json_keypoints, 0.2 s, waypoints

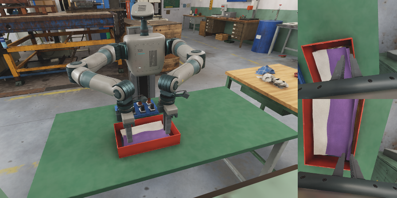R 725 -262 92, 0 0 -100, 100 0 0, 17. L 724 -72 93, 0 0 -100, 100 0 0, 17. Base. Camera 1317 -317 653, -83 22 -51, 27 96 -3
{"right": {"points": [725.1, -262.6, 212.4, 706.6, -262.2, 92.4, 743.9, -262.2, 92.4]}, "left": {"points": [723.8, -72.0, 213.2, 742.7, -71.6, 93.3, 705.2, -71.5, 93.2]}, "base": [0.0, 0.0, 0.000]}

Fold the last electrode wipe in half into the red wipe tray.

{"right": {"points": [725.0, -261.9, 247.0, 700.2, -261.5, 127.1, 749.6, -261.5, 127.0]}, "left": {"points": [724.0, -71.5, 247.1, 748.5, -71.1, 127.1, 699.3, -71.0, 127.2]}}
